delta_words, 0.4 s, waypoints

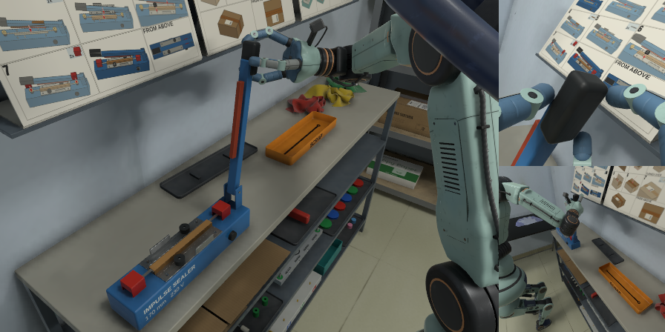R 5 246 748, -95 -14 -29, -31 11 95, 50, tips 0 -35 147, 27 16 147, -28 17 147. Base. Camera 1489, 1 57 82, 100 -1 0

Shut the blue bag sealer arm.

R left 1 down 1 away 1 tipaway 0 close 48t500521492i478487489m522487489 B500500500
